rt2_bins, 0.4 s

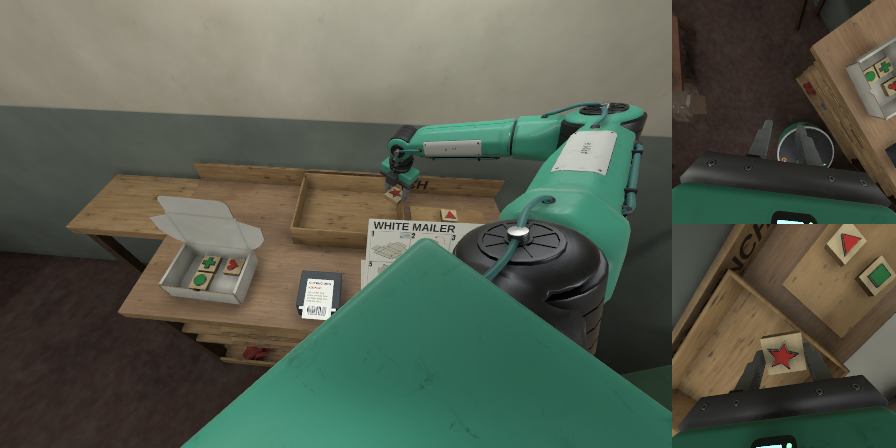R 449 -620 149, 1 -13 -99, -100 -6 0, 55. L 504 332 301, 20 0 -98, -2 -100 0, 34. Base. Head -41 50. Camera 113 -52 746, 48 -42 -77, -66 -75 0

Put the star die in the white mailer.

0 171 212 125 129 128 156 142 128 128 128 128 128 128 176 128 128 128 128 128
